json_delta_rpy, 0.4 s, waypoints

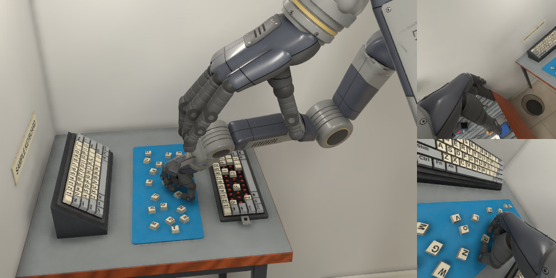R 564 -216 -1, 0 0 -100, 71 -70 0, 14, tips 17 26 106, 17 67 107, 6 43 74, -10 40 66, -22 39 59. L 454 274 474, 0 0 -100, -100 0 0, 96, tips 15 12 123, 21 -106 124, 4 -106 125, -13 -107 122, -28 -104 102. Base. Camera 498 743 750, -1 -85 -52, -100 1 0

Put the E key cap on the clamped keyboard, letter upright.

{"right": {"position": {"x": 0.0, "y": 2.0, "z": 2.0}, "rotation": {"roll": 0.0, "pitch": -0.5, "yaw": 0.0}, "grip": 0.08, "thumb": {"thumb_x": 0.0, "thumb_y": 5.0, "thumb_z": 0.0}, "index": {"index_x": 0.0, "index_y": -3.9, "index_z": 1.1}, "middle": {"middle_x": 0.0, "middle_y": 0.1, "middle_z": 0.4}, "ring": {"ring_x": -0.1, "ring_y": 0.1, "ring_z": 0.2}, "little": {"little_x": 0.3, "little_y": 0.1, "little_z": -0.8}}, "left": {"position": {"x": -0.5, "y": -0.3, "z": -0.5}, "rotation": {"roll": 0.0, "pitch": -0.1, "yaw": 0.0}}, "base": {"forward": 0.4, "left": 0.5, "turn_left": 0.0}}
